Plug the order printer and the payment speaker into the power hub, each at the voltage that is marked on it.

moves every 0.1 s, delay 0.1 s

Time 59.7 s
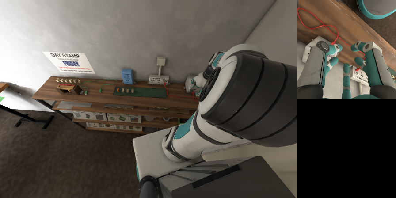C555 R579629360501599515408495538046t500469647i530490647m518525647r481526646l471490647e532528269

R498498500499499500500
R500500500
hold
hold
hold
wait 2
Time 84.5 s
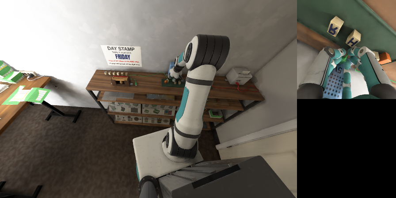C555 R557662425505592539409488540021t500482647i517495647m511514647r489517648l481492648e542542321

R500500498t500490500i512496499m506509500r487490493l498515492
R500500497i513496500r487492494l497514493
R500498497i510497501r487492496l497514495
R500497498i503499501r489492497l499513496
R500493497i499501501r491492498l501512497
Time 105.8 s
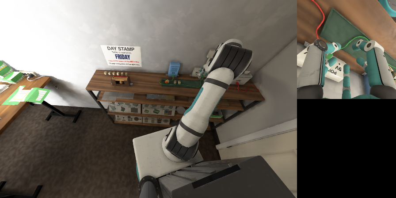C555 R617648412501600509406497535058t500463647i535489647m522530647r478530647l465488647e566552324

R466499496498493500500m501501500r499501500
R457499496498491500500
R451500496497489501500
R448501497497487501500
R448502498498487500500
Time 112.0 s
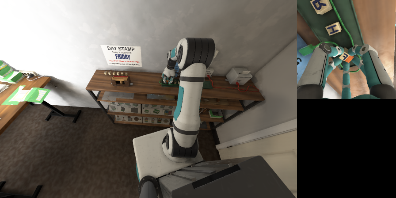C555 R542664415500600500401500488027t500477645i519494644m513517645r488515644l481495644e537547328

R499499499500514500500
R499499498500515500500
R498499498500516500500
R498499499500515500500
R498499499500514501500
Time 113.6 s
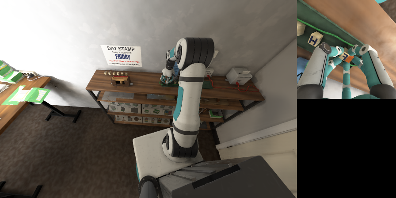C555 R540664415500600500408500540028t500476645i518494644m513517645r488516645l481494644e537547328

Rt500499500i501500500m500501500r500501500l499500500
Rr500501500
R500500499t500499500i501500500m500501500r500501500l499499500
Rt500499500m501500500r499501500l499499500
Rt500498500i502499500m501501500r499502500l498499500
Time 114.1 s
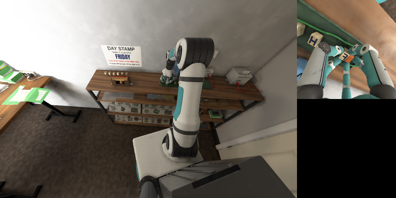C555 R540664415500600500408500540031t500474646i520493644m514519645r487518645l479493644e537547328

hold
Rm501501500
Rt500495500i507498501m503505500r496506501l494498501
Rt500495501i508497502m504506501r495507502l492498502
Ri508498502m504506501l493498502
Rt500498501l495498502
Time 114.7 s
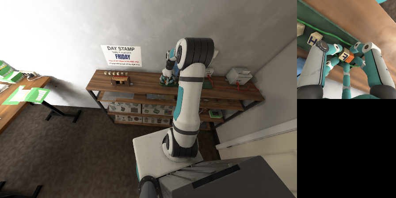C555 R540664415500600500408500540046t500468646i528491646m518524646r482525646l471491646e537547328

Rr498502500
Rt500499500
Ri501499500r499501500
R501498499
R501497499
R500496499
R500492499501500500500
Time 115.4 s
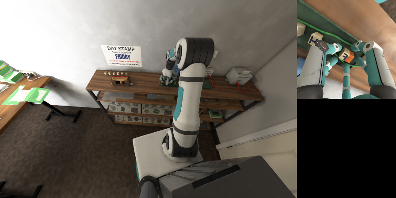C555 R540664414500600500408500540050t500467647i531490647m519526646r481526646l469490647e537547328

R500487499
R501479498501499500500
R503470497501498500500
R506460492500496500500
R510454487499496500500
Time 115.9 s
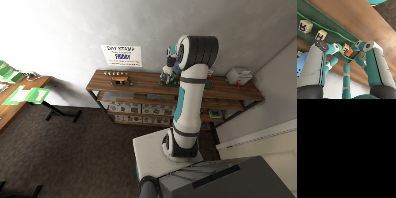C555 R541653414500600502407499538050t500467647i531490647m519526646r481526646l469490647e537542321

R516455481
R521460478498499500500
R521468478498500500500
R519476482499502500500
R514483486500502500500
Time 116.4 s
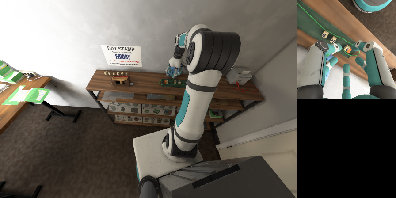C555 R550632404500600500407500536050t500467647i531490647m519526646r481526646l469490647e539535307

R510489490500502500500
R506494494
hold
hold
hold
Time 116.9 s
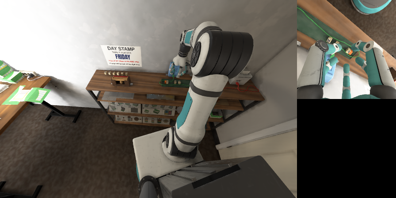C555 R554628400500600500407500538050t500467647i531490647m519526646r481526646l469490647e539534305

R500499499
hold
hold
hold
hold
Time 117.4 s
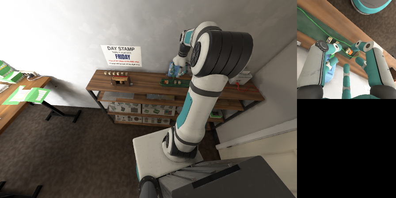C555 R553628400500600500407500538050t500467647i531490647m519526646r481526646l469490647e539534305

hold
hold
hold
hold
hold
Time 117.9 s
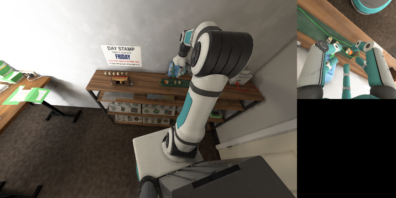C555 R553628400500600500407500538050t500467647i531490647m519526646r481526646l469490647e539534305

done
